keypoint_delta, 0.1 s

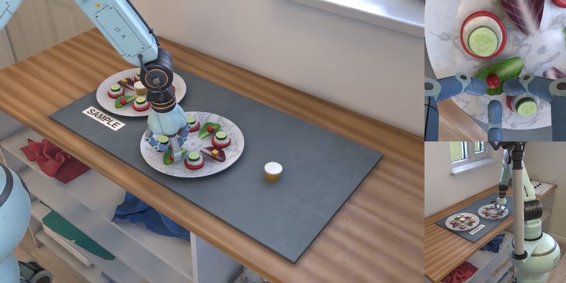R -112 783 940, 7 100 6, 98 -6 -18, 22, tips 0 -19 133, 17 9 133, -17 9 133. Base. Camera 829, -1 63 78, 100 2 0

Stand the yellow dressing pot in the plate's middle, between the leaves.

R501497501493500499502500497t500500500i500500500m500500500 B500500500
